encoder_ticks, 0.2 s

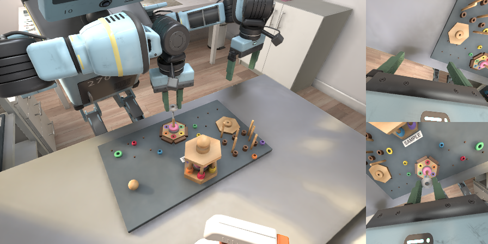R joints 149 4 -94 87 -67 90 -78, 467 54 138, 0 0 -100, -34 -94 0, 27. L joints 147 60 -88 104 106 -107 47, 486 336 163, -1 0 -100, 1 -100 0, 110. Torso joints 271. Base. Camera 850 -209 531, -56 44 -71, 62 79 1
3739,2093,982,3032,1287,3069,1159,27,3716,2735,1042,3233,3252,832,2579,110,271,0,0,2048

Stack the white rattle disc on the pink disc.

3736,2094,980,3035,1284,3066,1160,23,3716,2735,1042,3232,3252,832,2579,110,271,0,0,2048
